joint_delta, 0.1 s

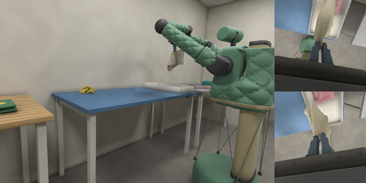R joints 126 33 -95 97 128 -104 -113, 674 -87 1272, -13 0 -99, 0 -100 0, 8. L joints 127 22 -85 108 -60 96 -91, 555 -86 1273, 13 0 -99, 1 -100 0, 9. Torso joints 546. Base. Camera -357 1472 1040, 71 -69 -14, -69 -73 4

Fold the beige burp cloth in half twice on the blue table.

R500500500500499500499498 L500500500500501499501498 B494534500
